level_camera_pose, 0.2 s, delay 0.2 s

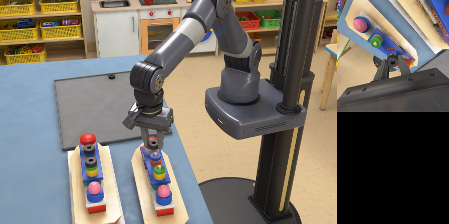R -41 674 965, 5 99 16, -95 -1 32, 31. Base. Camera 865, 0 51 86, 100 0 0
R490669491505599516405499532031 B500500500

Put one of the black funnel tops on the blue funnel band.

R491673492505599516405500532020
